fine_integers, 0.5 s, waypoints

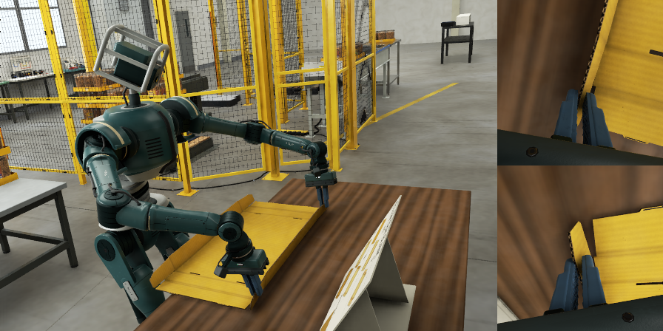R 580 -308 41, 16 18 -97, -99 1 -16, 7. L 595 296 39, 16 -20 -97, -99 1 -16, 8. Base. Camera 1063 -1251 730, -42 85 -30, 90 42 -9
58017,-30781,4109,-20528,20468,211,697,59472,29624,3879,21531,-22123,3996,807,0,0,0

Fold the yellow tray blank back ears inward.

58002,-30808,3000,-17492,16470,-5540,0,59641,29935,3061,22573,-24630,12340,6,3,3,-1
